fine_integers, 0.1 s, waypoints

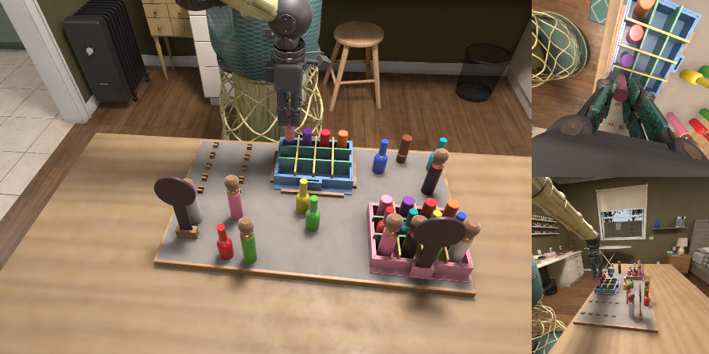R 601 -28 144, 1 0 -100, 96 -27 1, 19. Camera 1295 -151 679, -69 6 -72, 13 99 -5
60113,-2834,14435,24981,18980,48,1946

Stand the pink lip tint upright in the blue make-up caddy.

60135,-2818,10051,25048,18989,62,1573
